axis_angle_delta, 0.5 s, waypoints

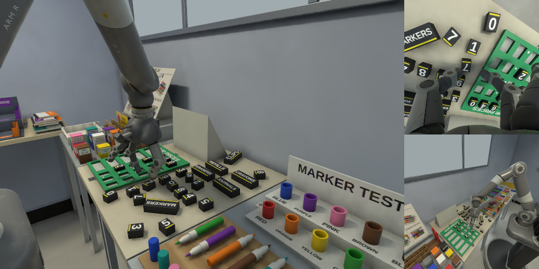R 482 194 914, -2 8 -100, -24 97 8, 39, tips 0 -32 176, 30 125 157, 0 30 179, -30 121 161. Base. Camera 152 -437 1253, 64 70 -32, 73 -68 -3

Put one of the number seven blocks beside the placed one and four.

position: 0.2 -1.3 -0.9; rotation: -0.07 -0.02 -1.00 5.5; gripper: 3.9; thumb: 0.0 0.0 0.0; index: 0.0 -0.1 0.0; middle: 0.0 0.0 0.0; ring: 0.0 0.5 -0.5
base: 0.0 0.0 0.0
